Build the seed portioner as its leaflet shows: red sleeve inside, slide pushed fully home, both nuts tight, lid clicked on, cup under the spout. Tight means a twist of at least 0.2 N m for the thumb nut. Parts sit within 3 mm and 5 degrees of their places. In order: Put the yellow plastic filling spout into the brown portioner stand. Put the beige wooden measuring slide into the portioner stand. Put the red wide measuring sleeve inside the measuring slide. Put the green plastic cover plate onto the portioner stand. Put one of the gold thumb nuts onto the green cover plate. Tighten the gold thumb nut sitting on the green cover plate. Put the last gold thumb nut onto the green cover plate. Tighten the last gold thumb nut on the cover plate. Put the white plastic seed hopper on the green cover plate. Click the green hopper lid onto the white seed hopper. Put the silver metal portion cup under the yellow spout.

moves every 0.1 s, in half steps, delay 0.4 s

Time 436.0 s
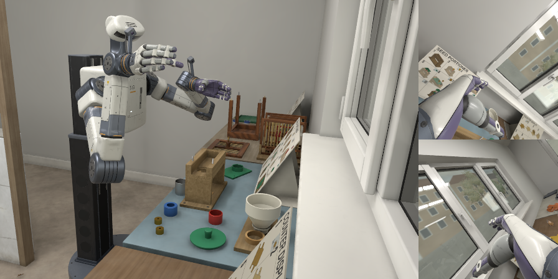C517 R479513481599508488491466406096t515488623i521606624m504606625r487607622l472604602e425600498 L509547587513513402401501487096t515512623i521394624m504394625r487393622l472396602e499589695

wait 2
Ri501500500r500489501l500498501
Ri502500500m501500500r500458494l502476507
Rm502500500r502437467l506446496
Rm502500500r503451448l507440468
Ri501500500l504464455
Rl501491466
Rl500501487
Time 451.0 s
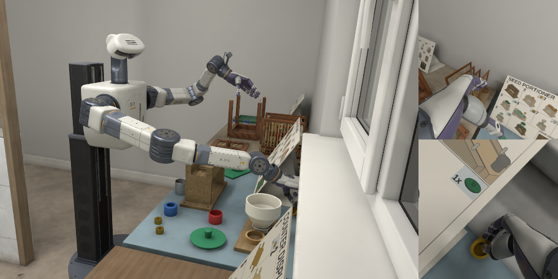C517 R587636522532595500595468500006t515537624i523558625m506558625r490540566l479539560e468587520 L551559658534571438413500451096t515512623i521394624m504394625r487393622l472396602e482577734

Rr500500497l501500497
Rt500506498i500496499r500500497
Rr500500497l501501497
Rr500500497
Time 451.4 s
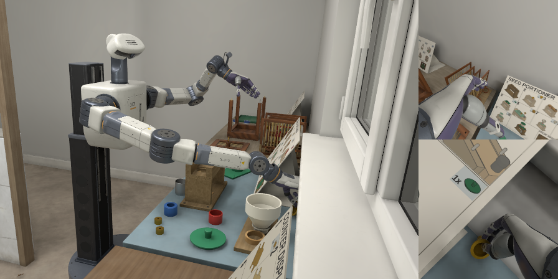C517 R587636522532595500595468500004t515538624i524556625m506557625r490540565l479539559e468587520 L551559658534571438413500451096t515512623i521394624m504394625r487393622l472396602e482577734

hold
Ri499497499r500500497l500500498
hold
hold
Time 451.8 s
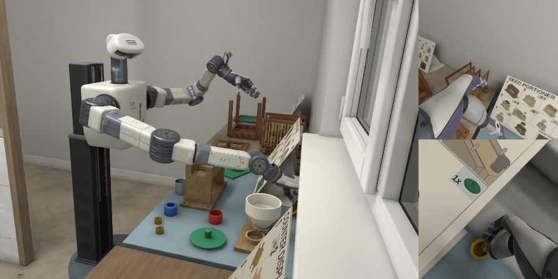C517 R587636522532595500595468500003t515539624i524556625m506557625r490540562l479539556e467587520 L551559658535571438413500451096t515512623i521394624m504394625r487393622l472396602e482577734

Rr499501499l500501499
hold
hold
R493486501r500501499l500501499
R481470501
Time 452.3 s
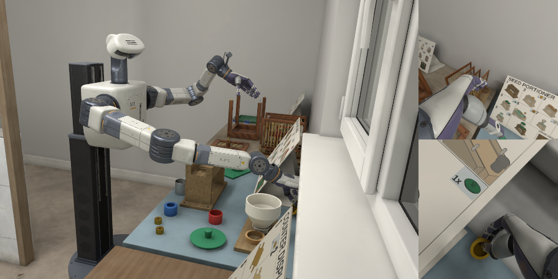C517 R587636522532595500595468500003t515539624i524556625m506557625r490541558l479541552e467587520 L551559658535571438413500451096t515512623i521394624m504394625r487393622l472396602e482577734

R462456503e463466437
R447456506t500502499i499497499m500498499r500501499e452464429
R444460507t500503499m500497499e453470436
R455470508t500504499e463484455
R475484505t501506498i500497499e481488476
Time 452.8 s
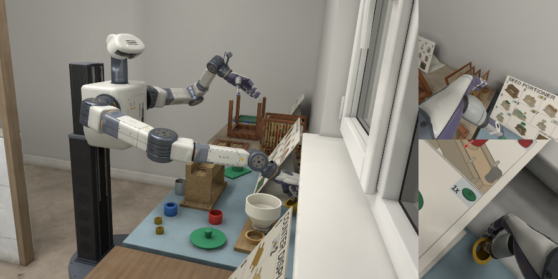C517 R585632522532595500595468500000t515541623i523555625m506555624r490542557l478542552e466585517 L552560658534571438413500451096t515512623i521394624m504394625r487393622l472396602e482577734

Rt501505499i500498499e493494492
R500500500t500503499
hold
hold
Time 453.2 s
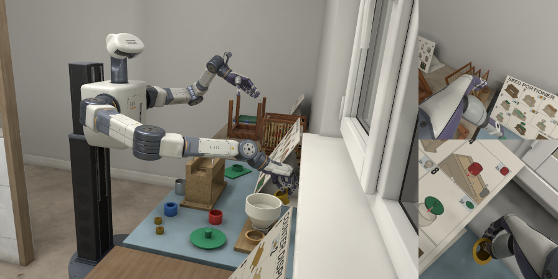C517 R575625523532595500595468500000t515541623i523554624m507554624r490542556l478542551e457580504 L551559658535571438413500451096t515512623i521394624m504394625r487393622l472396602e482576734

hold
hold
R491500504499498511500
R479502509498494521500
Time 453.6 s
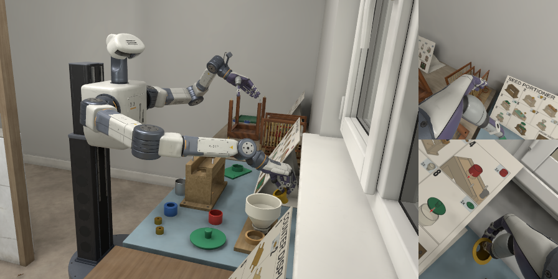C517 R575625523532595500595468500000t515541623i523554624m507554624r490542556l478542551e456579503 L551559658534571438413500451096t515512623i521394624m504394625r487393622l472396602e482576734

R471500512498492529500
R468504513498492529500
R467502514497492530500t500504499
R469502515497492530500i500498500
R469500515497492530500
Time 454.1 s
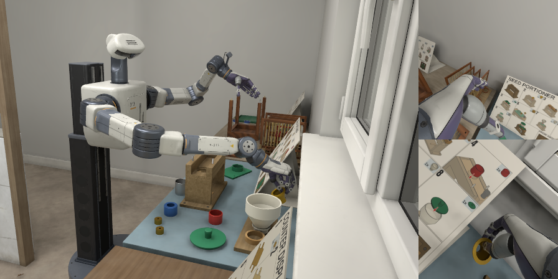C517 R573625524526597500597474502000t515541623i523554624m507554624r490542556l478542551e457577504 L551559658534571438413500451096t515512623i521394624m504394625r487393622l472396602e482576734

R468502513497492530500
R467502514497492530500t501505499i499497499m499497499
R468506513497492530500
R473518513497492528500i499497499
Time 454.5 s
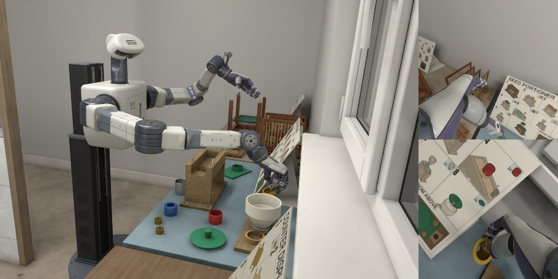C517 R565625527505600499600495507000t515541623i523554624m507554624r490542556l478542551e459575505 L551559658535571438413500451096t515512623i521394624m504394625r487393622l472396602e482576734

R478532511498494521500t500506498i499496499
R486540506500496513500t500504498
R495538502
R501522498
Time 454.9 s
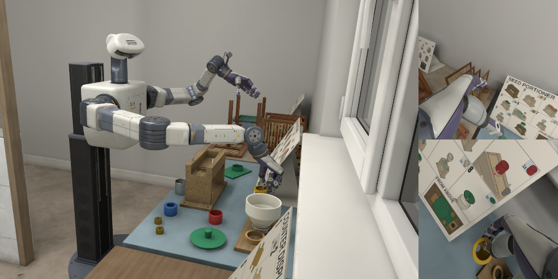C517 R558626529485599497598515513000t515541624i523554625m506554624r490542556l478542551e461573509 L551559658535571438413500451096t515512623i521394624m504394625r487393622l472396602e482576734

R501508498t501505499i500497499
R500500500
hold
hold
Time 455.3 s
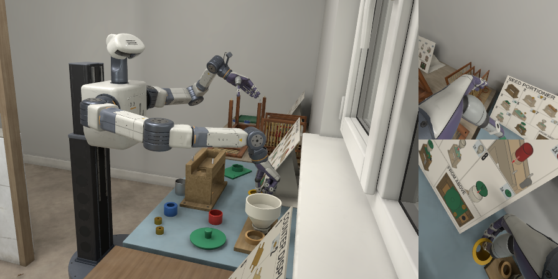C517 R555633531475597496595526516000t515541623i523553625m506554624r490542556l478542551e464575512 L551560658534571438413500451096t515512623i521394624m504394625r487393622l472396602e482576734

R500510500
R500520500
R500522500e499506502
R500514500e502500501
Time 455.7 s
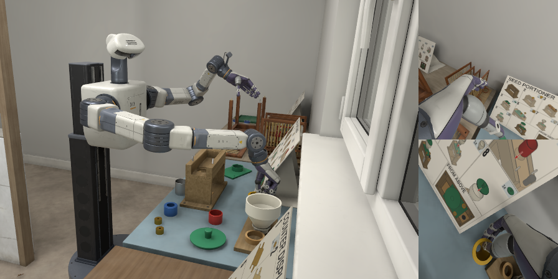C517 R555634531475597496595525516000t515541624i524553625m506554624r490542556l478542551e464576512 L551559658535571438413500451096t515512623i521394624m504394625r487393622l472396602e482576734

R500508500
hold
hold
hold
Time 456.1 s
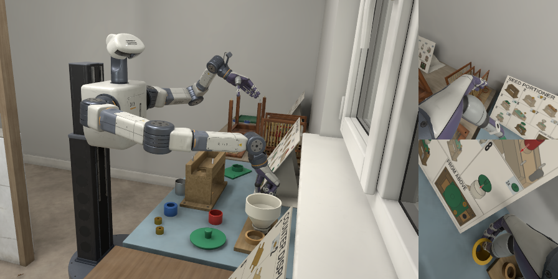C517 R555637531475597496595525516000t515541624i524553625m506554624r490542556l478542551e464577512 L551559658534571438413500451096t515512623i521394624m504394625r487393622l472396602e482576734

Rt500504498
Rt500501500i500499500m500499500
Rt500499500i500501500m500501500
Rt500497500i500503500m500504500
